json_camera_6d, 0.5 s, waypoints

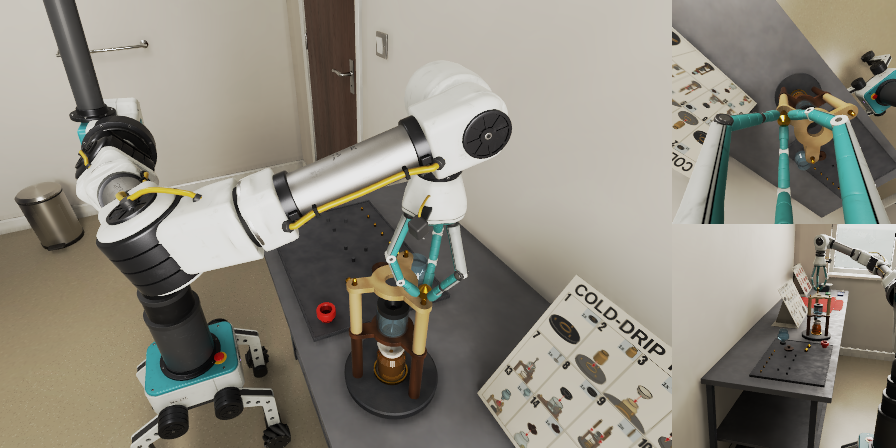R 137 100 612, 5 82 57, -57 -44 69, 14, tips 0 -13 199, 11 7 199, -12 7 199. Base. Camera 1497, -5 -82 -57
{"arm": {"position": [0.137, 0.100, 0.612], "rotation": [-0.818, 0.361, -0.447, -0.573, -0.445, 0.689], "gripper": 0.014, "thumb": [0.000, -0.013, 0.199], "index": [0.011, 0.007, 0.199], "middle": [-0.012, 0.007, 0.199]}, "base": [0.000, 0.000, 0.000]}

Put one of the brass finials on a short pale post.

{"arm": {"position": [0.137, 0.113, 0.620], "rotation": [-0.819, 0.361, -0.447, -0.572, -0.446, 0.689], "gripper": 0.000, "thumb": [0.000, -0.005, 0.196], "index": [-0.003, 0.001, 0.194], "middle": [0.003, -0.002, 0.193]}, "base": [0.000, 0.000, 0.000]}
